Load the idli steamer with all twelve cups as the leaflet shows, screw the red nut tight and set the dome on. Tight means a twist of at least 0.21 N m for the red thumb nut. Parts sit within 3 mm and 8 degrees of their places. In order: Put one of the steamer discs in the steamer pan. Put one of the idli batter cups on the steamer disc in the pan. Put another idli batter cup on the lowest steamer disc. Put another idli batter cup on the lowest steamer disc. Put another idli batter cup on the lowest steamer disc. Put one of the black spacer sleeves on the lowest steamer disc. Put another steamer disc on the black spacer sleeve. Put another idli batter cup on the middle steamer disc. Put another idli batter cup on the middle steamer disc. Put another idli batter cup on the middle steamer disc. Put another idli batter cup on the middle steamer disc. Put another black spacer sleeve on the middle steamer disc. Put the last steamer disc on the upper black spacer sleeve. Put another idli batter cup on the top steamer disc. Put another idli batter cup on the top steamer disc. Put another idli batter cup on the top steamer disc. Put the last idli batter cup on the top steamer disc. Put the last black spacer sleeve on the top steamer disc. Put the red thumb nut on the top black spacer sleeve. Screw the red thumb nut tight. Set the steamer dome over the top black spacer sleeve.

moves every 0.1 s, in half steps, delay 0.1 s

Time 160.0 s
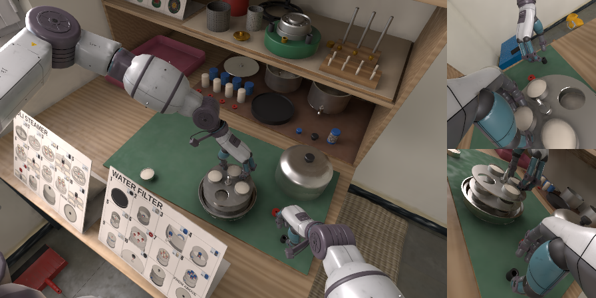C551 R561715335500600500481500598038t521529653i534587654m509587655e575627202 L517702388500600501407500537048t522478653i534410655m509410654e395593412

Lt499500500i500498500m500498500
L500498500t500501500
L500484500t500505500i500494500m500494500
L496466501t500508500i500491500m500492500
L472454511500506500500t500508500i500490500m500490500
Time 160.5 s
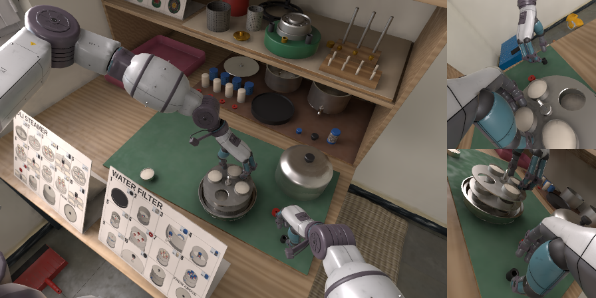C551 R561715335500600500481500598038t521529653i534587654m509587655e574627202 L517700388500600501407500537056t521481653i534405655m509405655e395593412

L442456521500512500500t500505500m500494500e428498509
L415476533498516501500e410514509
L402496539498518501500e400526507
L396514539498518501500e398536504
L395520535498518501500e404536498
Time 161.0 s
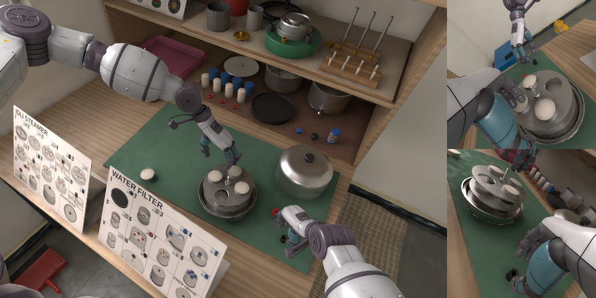C551 R561715335500600500481500598038t521529653i534587654m509587655e574626202 L499694395501600501412500548070t521487653i534397655m509397655e377593413

L396516529500520503500e405528494
L393514523500520503500e409522489
L390522516498518501500e412522486
L393516510498518501500
L389522500500518503500
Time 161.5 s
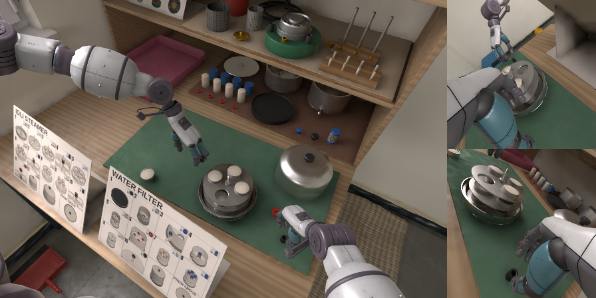C551 R561715335500600500481500598038t521529653i534587654m509587655e574626202 L472698401501600501421500561070t521487653i534397655m509397655e352600411

L391516493500518503500e417508477
L392520488498518501500e416508472
L395526485498518501500e423510471
L400540485500518503500e431516472
L410554488500518503500e449518478
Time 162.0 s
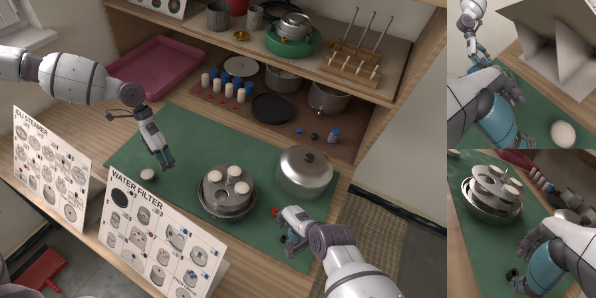C551 R561715335500600500481500598038t521529653i534587654m509587655e574626202 L442705398501600501433500574070t521487653i534397655m509397655e326604403

L437558491500516503500e477520488
L466554495498512501500e499518498
L490534498e507512502
hold
L501500502
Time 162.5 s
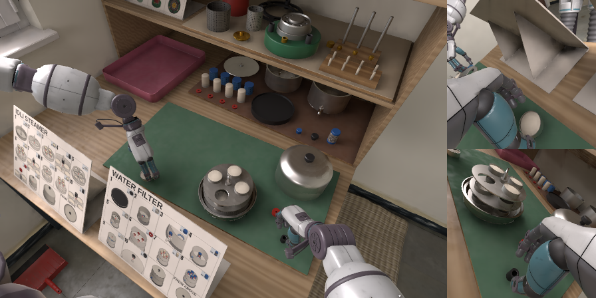C551 R561715335500600500481500598038t521529653i534587654m509587655e574626202 L433715397501600501440500580070t521487653i534397655m509397655e323608402

hold
hold
hold
L496522498t500495500i500503500m500504500
L495542497t500493500i500505500m500505500
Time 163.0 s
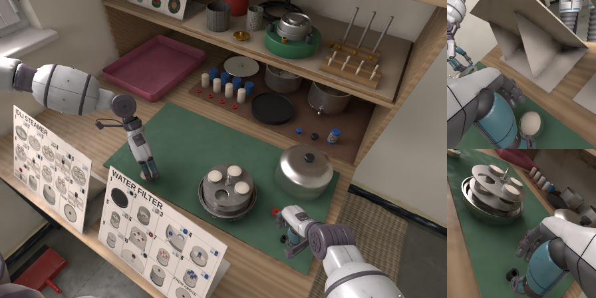C551 R561715335500600500481500598038t521529653i534587654m509587655e574626202 L432716397500600501440500580069t521486653i534397655m509398655e324609402

L496544495m500505500
L499526498500502500500t500496500i500505500m500505500
L500512500t500497500i500505500m500505500
L500504500t500497500i500506500m500505500
Lt500496500i500506500m500505500
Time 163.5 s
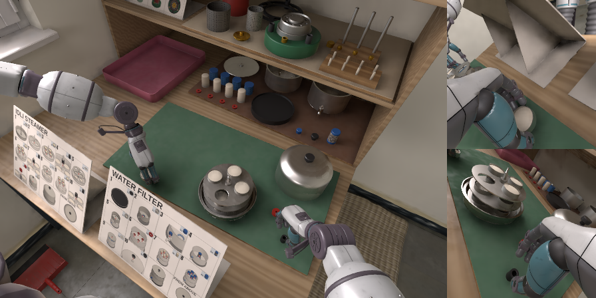C551 R561715335500600500481500598038t521529653i534587654m509587655e574626202 L432723396500600501440500580053t521479653i534406655m509406655e325612402

Lt500496500i500506500m500505500
Lt500501500i500506500m500505500
Lt500498499i499502499m500501499
Lt501491499i499503499m500503499
Lt501484498i499504499m500504499
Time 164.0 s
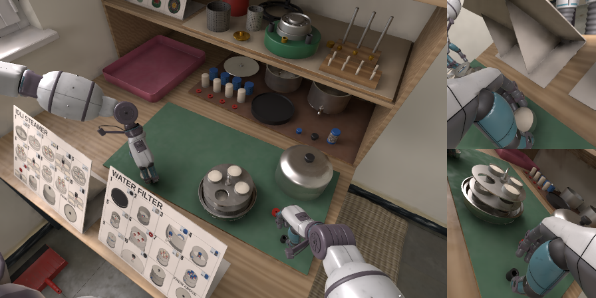C551 R561715335500600500481500598038t521529653i534587654m509587655e574626202 L432723396500600501440500580049t521479653i534410655m509410654e325612402

Lt501484498i499506499m500505499
L500498500i499508499m500507498
L500486500i499509499m499508498
L506472498e498484501
L537460484500496500500e516480510
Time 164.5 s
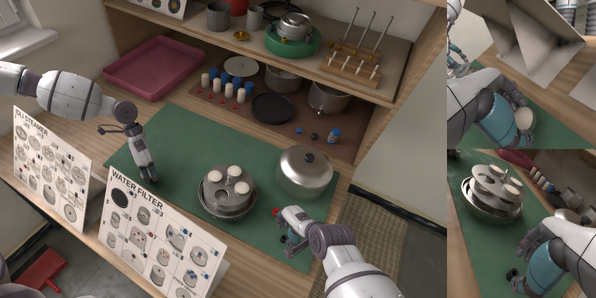C551 R561715335500600500481500598038t521529653i534587654m509587655e574626202 L432720396500600501440500580046t522477653i533410655m509410654e325610402

L568456468500492500500e540482519
L590454460500490500500e554484523
L594456459500488500500e562484523
L595458458500488500500e569478525
L593460457500488500500e571478524
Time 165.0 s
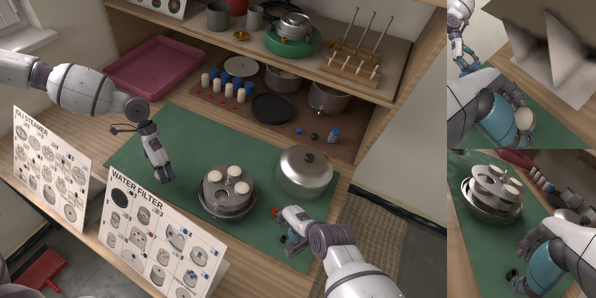C551 R561715335500600500481500598038t521529653i534587654m509587655e574626202 L451710388499600501434499575046t522477653i533410655m508410654e335606407

L593460457499488498500e571476521
L593458457499488498500t500485497
L593460457499488498500
L594462459500488497500e584472512
L594464459500488497500e587464509
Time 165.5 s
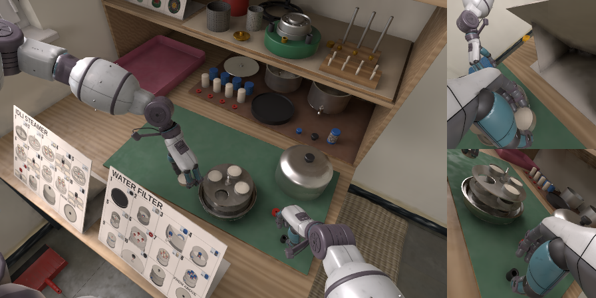C551 R561715335500600500481500598038t521529653i534587654m509587655e574626202 L475700377499600500426499568046t521477653i533410655m508410654e355600412

L594464459502488499500e592462506
L594468456500488500500e596468502
L593472457499488498500e595468497
L578486465499490498500
L556500476502492499500
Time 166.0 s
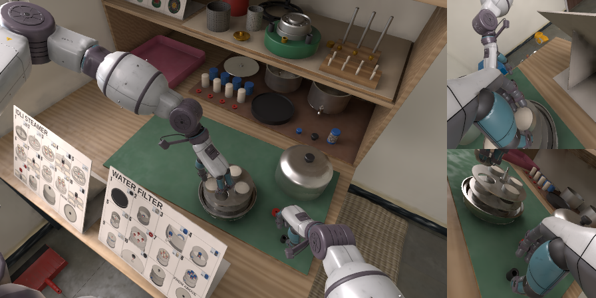C551 R561715335500600500481500598038t521529653i534587654m509587655e574626202 L500692366499600500420499559046t521477653i533410655m508410654e380591413

L529504488
L507502496500498497500
hold
hold
L501522502
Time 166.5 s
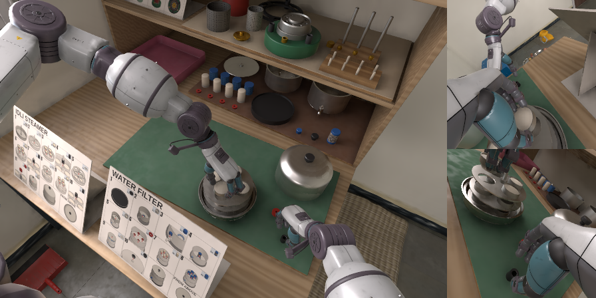C551 R561715335500600500481500598038t521529653i534587654m509587655e574626202 L505692364500600501418499557046t521477653i533410655m508410654e388590412

L503544503500500497500
L500548503e508524501
L498530504t499485498m501507498
L498518501
L499512498
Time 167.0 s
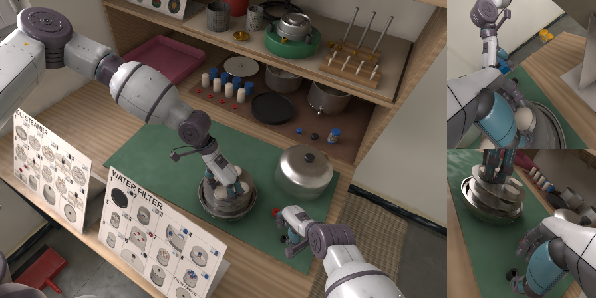C551 R561715335500600500481500598038t521529653i534587654m509587655e574626202 L505700365501600501418500557046t521477653i534410655m509410654e389594413

L500506500
hold
hold
hold
R500522497t500502500i500499500m500498499 L500500500t501489499i500506499m500505499
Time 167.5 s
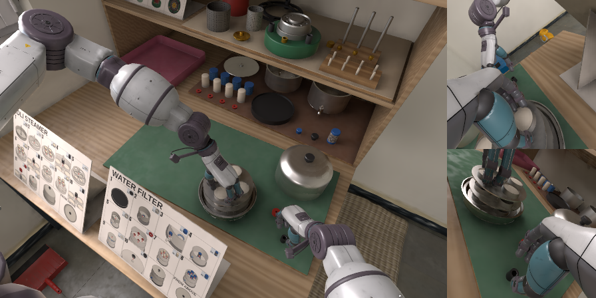C551 R561715335500600500481500598038t521529653i534587654m509587655e574626202 L505702365501600501418500557046t520477653i534411655m509410654e389595413

R502544493t500505500i500496500m500494499 L502502499t500496500i500502500m500502500
R500546494m500495500 Lt500501500i500499500m500499500
R502528499t500504500i500496500m500496500
R500514500t500503500i500496500m500496500 Li499499500m500499500
Rt500503500i500496500m500495500 L498498501t500501500i500499500m500499500
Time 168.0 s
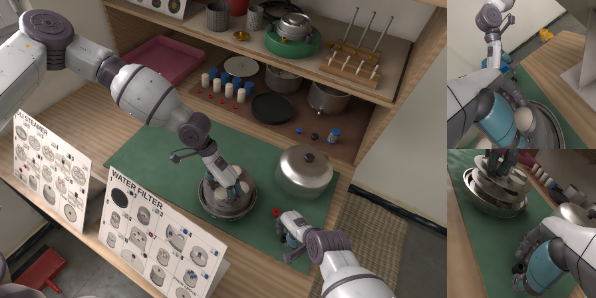C551 R561724334500600500481500598027t522534653i534582654m509581654e574629203 L505702364501600501418500557050t520479653i534409655m509408655e390595413

Rt500503500i500496500 L498484501t500503500i500497500m500497500
Rt500504500i500496500m500496500 L497466503500498500500t501506500i500491500m500493500
Rt500504500i500496500m500495500 L483450520500490500500t501506500m500493500e469460500
Rt500504500i500496500 L464446544500480500500t501503500e445448500
Rt500504500i500496500m500495500 L447456564498472501500t501500500e421452500
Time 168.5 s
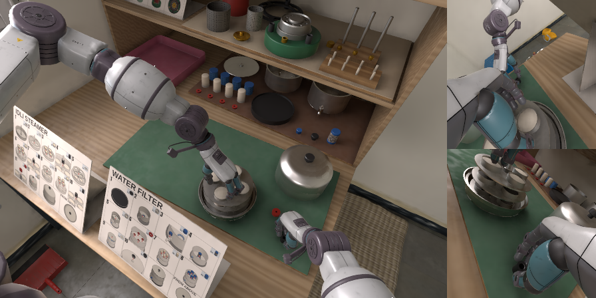C551 R561724334500600500481500598016t522539653i534576654m509575655e574630203 L502693369501600501414500551064t521485653i534401655m509401655e383588413

Rt500499500i500496500m500501500 L438470575498470501500e414466498
Ri500495500 L433482579500470500500e411474495
R500500500t500504499i499500500m500498499 L434486580501470502500e410486493
R501486502t500509498i499499499m500495498 L437484580501470502500e406510491
R497472503 L434488580498470501500
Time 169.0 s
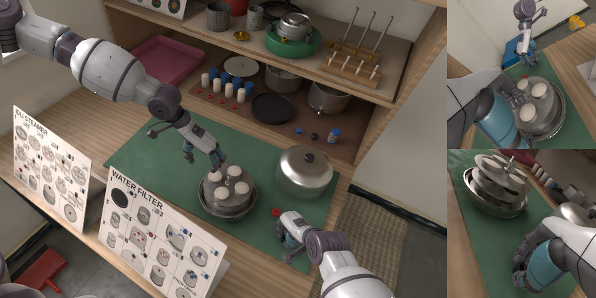C551 R561723334500600500481500598014t522539653i533573655m509574655e574629203 L487687387500600501404500528063t521484653i534400655m509400655e364583412

R482444516i500497498m500495498 L433488581500470500500
R462426530499498498500t500507498 L433488581500470500500
R445424547t500508498m499494498 L434492580501470502500e418520481
R433436557i499497500 L434494583501470502500
R426446564t501509498e511510565 L434498583501468502500
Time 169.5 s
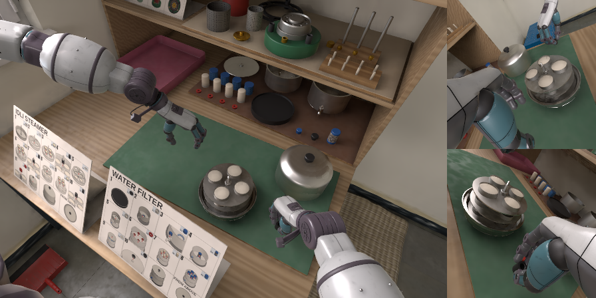C551 R553708341501600500480500598012t522541653i534573653m509573654e575627206 L470685407500600500400500501063t521484653i534400655m509400655e340587408

R425446567500498500500t501510497i499496499 L437498580500470500500
R424450565i499495498m500494498 L448510563500476500500
R423452566500498500500 L461520544501482502500
R424452568500498500500t500508498i499496499m500495498 L481514524501490502500
R424456568500498500500t500506498i500498499m500496498e500510592
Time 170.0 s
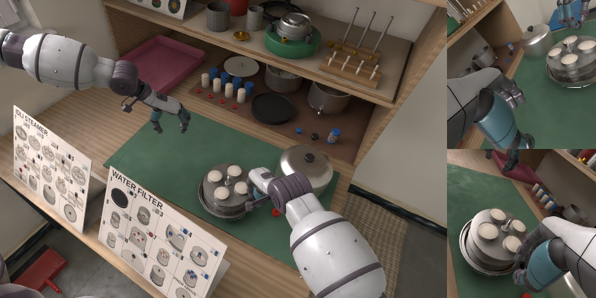C551 R533694359501600500479500598011t522541653i533572654m509572654e577631224 L456687424499600500402499480063t521484653i534400655m509400655e326591403

R421458568e497506595
R423462566500498500500e493508596
R436478555e490512580
R453496540e490510559
R476502521e494508529
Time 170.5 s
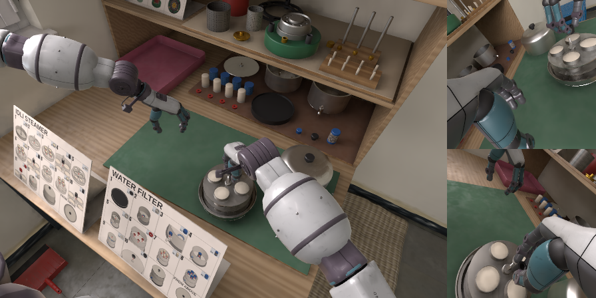C551 R514686375500600499478501597012t522541653i534573654m509573654e576634248 L456687424499600500402499479063t521484653i534400655m509400655e326591403

R490500506t500508498
hold
hold
R500502500t500508498i499497499m500495498
R501504502503500500500t500509498
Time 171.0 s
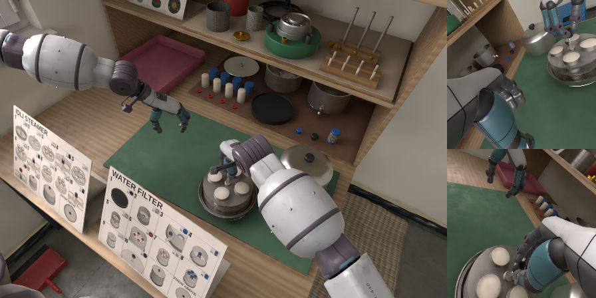C551 R512686377500600500478500597011t522541653i534573654m509573654e575635252 L456687424499600500402499479063t521484653i534400655m509400655e326591403

R503506500
R504510499
R502510499
R500512500m500494498
R498510501t500510497i499496499
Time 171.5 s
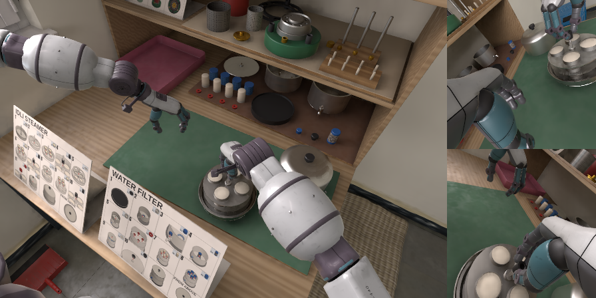C551 R513688377500600501478499597011t522541653i533573654m509573654e575636251 L456687424499600500402499479063t521484653i534400655m509400655e326591403

R500512500
R500512500
R500512500
R500510500
R500510500
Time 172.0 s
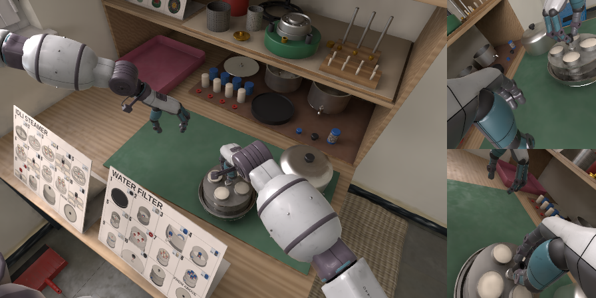C551 R512691377500600501478499597011t521541653i533573654m509573655e574637251 L456687424499600500402499479063t521484653i534400655m509400655e326591403

R500512500
R500512500
R501512502
R501510502
R500510500
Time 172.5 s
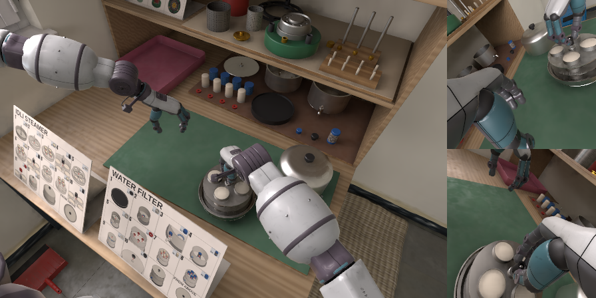C551 R513694377500600501478499597011t521541653i533573654m509573655e574639250 L456687424499600500402499479063t521484653i534400655m509400655e326591403

R500510500
R500512500
Rm499493496
hold
hold
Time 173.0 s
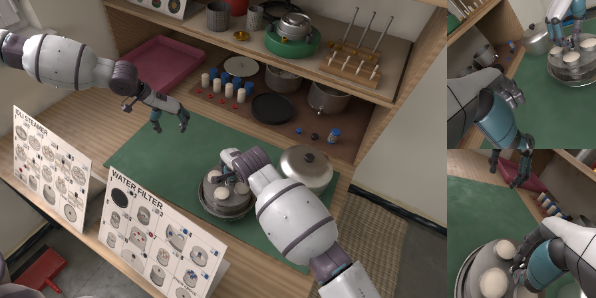C551 R513697377500600501478499597011t521541653i533573654m509572654e573640250 L456687424499600500402499479063t521484653i534400655m509400655e326591403

R500502500t500507498i500497499m500495498
Rt500503500i500499500m500499500
R500502500t500499500i500501500m500501500
hold
Ri500501500m500501500
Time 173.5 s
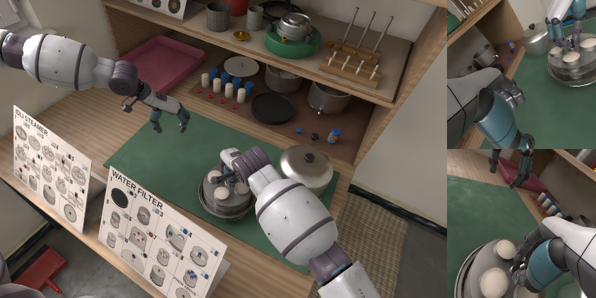C551 R513697377500600501478499597013t521540653i534573654m509574654e573640250 L456687424499600500402499479063t521484653i534400655m509400655e326591403

R500498500t500499500i500501500m500501500
R500484500t500497500i500504500m500503500
R504468499t500493500i500509500m500509500
R526460491t500490500i500511500m500512500
R547464481498498501500i500509500e515466466
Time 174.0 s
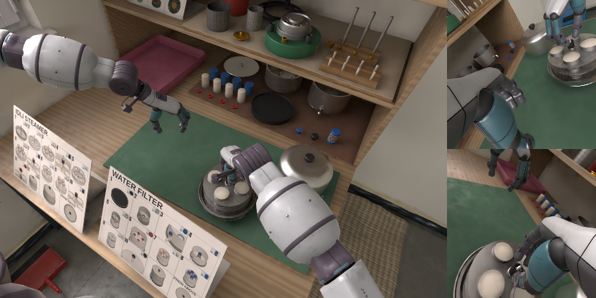C551 R513692377500600501478499597024t521535653i534580654m509580654e574639250 L456687424499600500402499479063t521484653i534400655m509400655e326591403

R541476483e512472471
hold
hold
hold
hold
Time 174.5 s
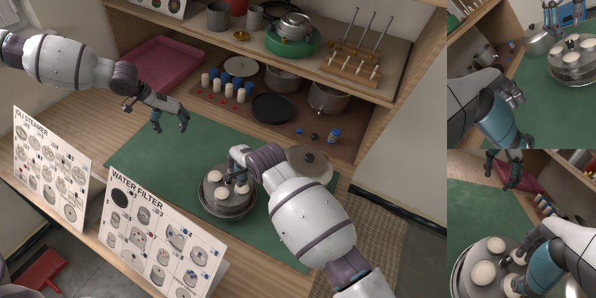C551 R519689374500600501477499597038t521529653i534587654m509587654e576634245 L456687424499600500402499479063t521484653i534400655m509400655e326591403

R500500500
Rt500499500i500503501
Rt500490502i498513503m499491496
Rt500475502i494528502m498474474
Rt501468501i491534499m499468450
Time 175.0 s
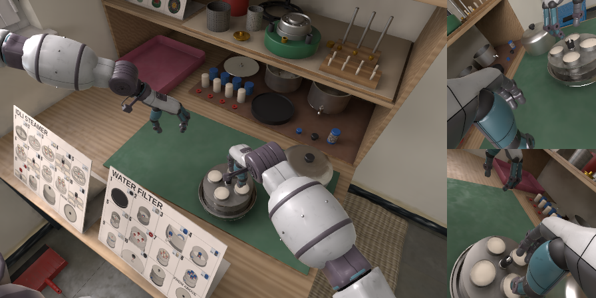C551 R519689374500600500477499597045t521523654i533595656m508582652e576634245 L456687424499600500402499479063t521484653i534400655m509400655e326591403

Rt501469497i492525497m502478450
Rt500480496i493516496
Rt500490497m501500486
hold
Rm500501496
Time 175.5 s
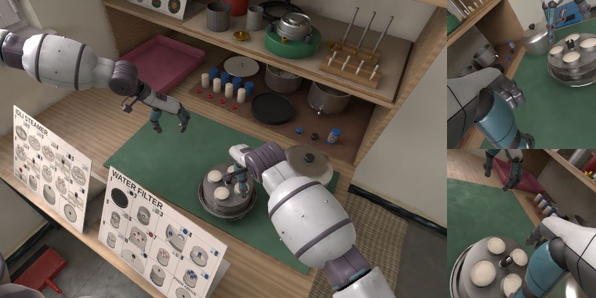C551 R519689374500600500477499597084t521487652i522629653m509554595e576634245 L456687424499600500402499479063t521484653i534400655m509400655e326591403

hold
hold
R519508494t500507502i500493502
R539518485t500510502i500489502
R561530476t500513501i500487501
R576536472t500512500i500488500
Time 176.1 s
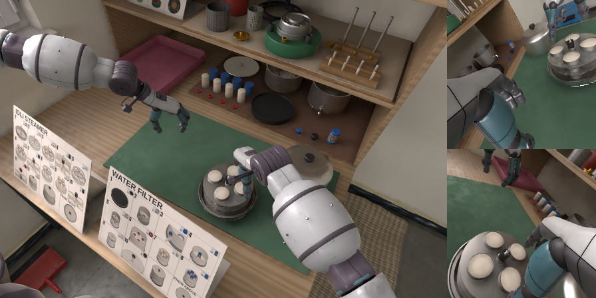C551 R524691372500600500477500597073t522494653i521620655m509555593e576634243 L456687424499600500402499479063t521484653i534400655m509400655e326591403

R580540471t500510500i500490500
R580542471500498500500t500510500i500490500e504492452
R579548472t500510500i500489500e503492458
R577550473t500511500i500489500e500496463
R572558473t500510500i500489500
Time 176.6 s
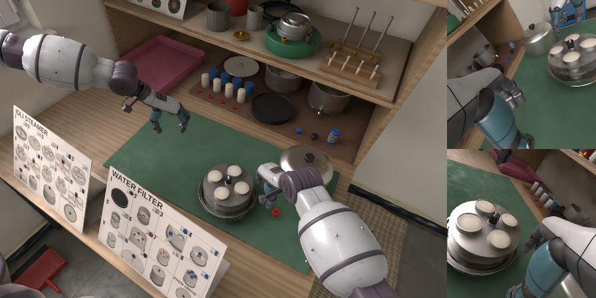C551 R547704364500600500476500597046t522512653i521601654m509555593e577633229 L456687424499600500402499479063t521484653i534400655m509400655e326591403

R564560477t500510500i500495500
R545560482t500508500i500495500
R526548491t500499500
R509528498t500502499i501492499m500500498
R502510499t500501500i500498500m500500501
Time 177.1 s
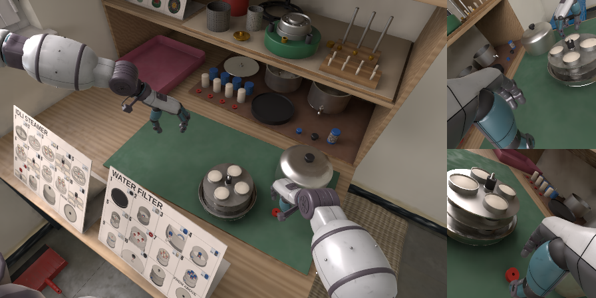C551 R557716360500600500476500597033t522520653i522594655m509555593e576636225 L456687424499600500402499479063t521484653i534400655m509400655e326591403

R500500500t500501500m500500501
Rt500505500i500496500m500500499
R500504500t500502500i500499500m499500500
R502522499502498499500t500505500i501496500
R502540496t500504500i501496500m500500501
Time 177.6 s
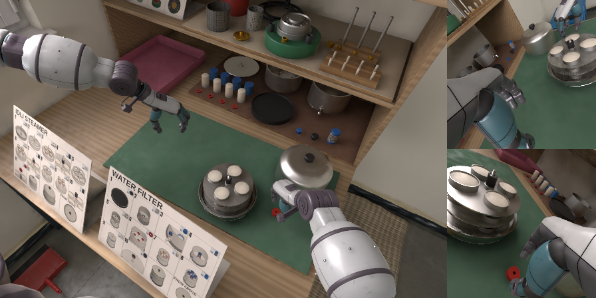C551 R557717360500600500476500597027t522524653i522589654m508554592e576637225 L456687424499600500402499479063t521484653i534400655m509400655e326591403

R502542496499498498500i500496500
R502528499t500504500i500496500
R500512500500500500500t500504500i500497500
Rt499504500i500496500
R500500500t499504500i500496500
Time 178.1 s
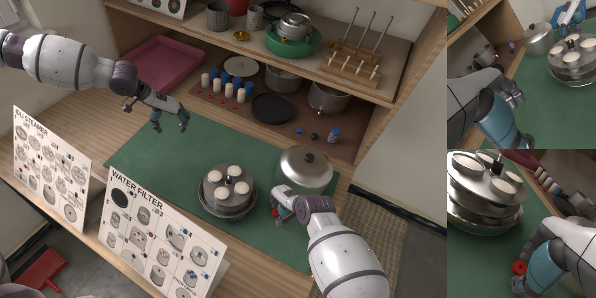C551 R558725359501600500475500597019t522530653i523584654m509554592e575640226 L456687424499600500402499479063t521484653i534400655m509400655e326591403

Rt499504500i500496500
Rt500504500i500496500
Rt501500500i500499500
Rt501504499i501496499m500500499
Rt501509498i501492498m500499496
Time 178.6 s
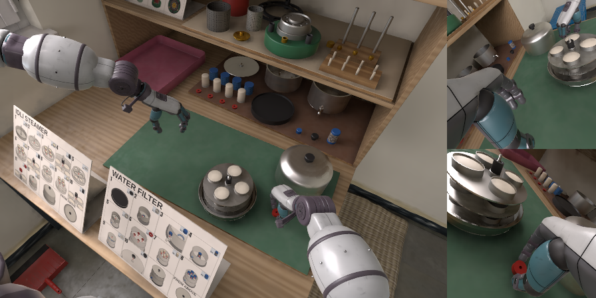C551 R558725359501600500475500597015t521533653i523581655m509554592e575640226 L456687424499600500402499479063t521484653i534400655m509400655e326591403

Rt501512497i502489497
R500498500m500500496
R500486500t501511497i502489497m500500496
R498468501500498500500m500500496e506480498
R496434501500492500500i501489497m500500496e510468497
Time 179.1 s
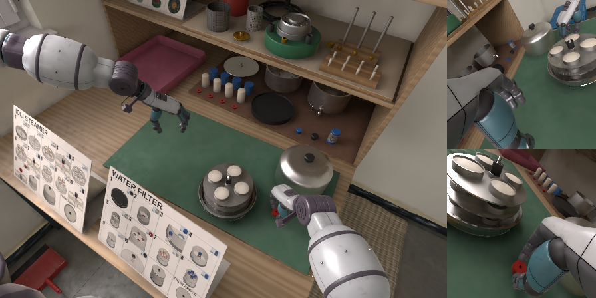C551 R558723359501600500474500597012t522535653i524580655m509554587e575639226 L456687424499600500402499479063t521484653i534400655m509400655e326591403

R487406503500484500500m500500496e513462500
R461402513500478500500
R434414525500474500500m500500496
R415430533498474501500
R408438537498474501500
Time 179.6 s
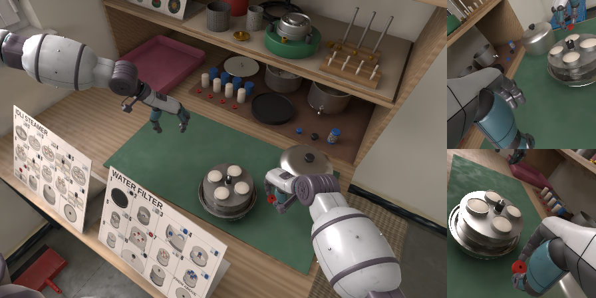C551 R548701363501600501459499591012t522535653i523580654m509554581e577632228 L456687424499600500402499479063t521484653i534400655m509400655e326591403

R405446537497474500500m500502498e501494565
R402450537498474501500e499492572
R399456536498474501500e494496576
R402464537500474500500e491502576
R420480532500478500500e489506567
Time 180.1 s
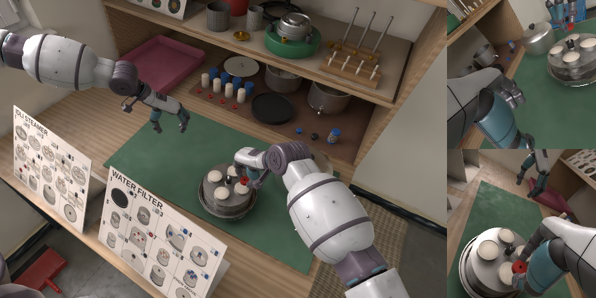C551 R523688372501600500439500579013t522535653i523580654m509556578e577631245 L456687424499600500402499479063t521484653i534400655m509400655e326591403

R440500522498484501500e489510549
R468504512
hold
hold
hold
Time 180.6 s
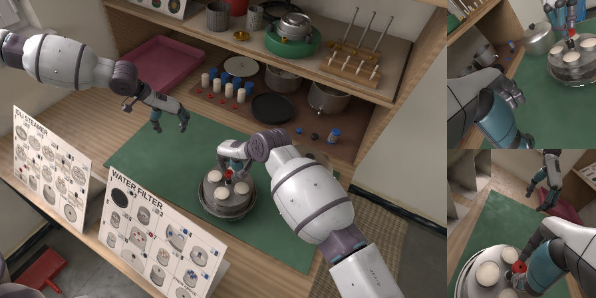C551 R512687377501600500432501573013t522535653i523580654m509556578e575632255 L456687424499600500402499479063t521484653i534400655m509400655e326591403

R501502502
R501504504501500502500
R502506506
R502506506
R501508502
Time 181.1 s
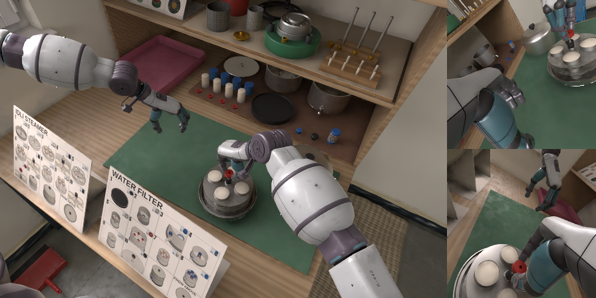C551 R513688378500600501432500573013t522535653i523580654m509556578e575633256 L456687424499600500402499479063t521484653i534400655m509400655e326591403

R500510500
R500510500
R501508502
R501508502
R500510500
